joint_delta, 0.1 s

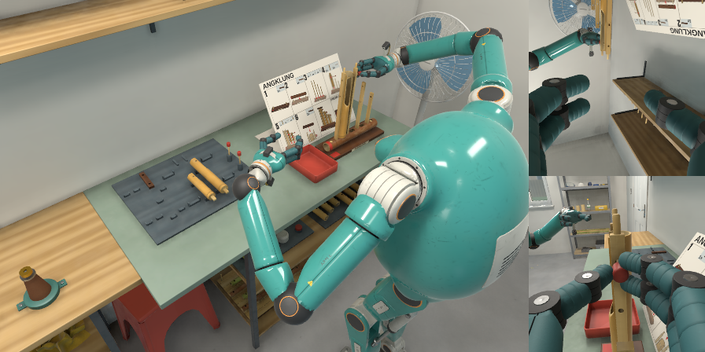R joints 94 83 -110 81 27 78 152, 485 -256 308, 8 100 0, 100 -8 0, 4, tips 0 -11 145, 12 10 147, -12 10 147. L joints 5 50 18 125 124 -55 -140, 372 209 295, 37 -93 -1, 93 37 0, 48, tips 0 33 145, 12 -32 147, -12 -32 146. Torso joints 482. Base. Camera -299 833 961, 59 -47 -66, -64 -77 -2

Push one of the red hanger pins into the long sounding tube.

R500499501502500497500496t500506498i500496499m500495498 L500500500500500500500501t500500500i500499500m500499500 B500500500
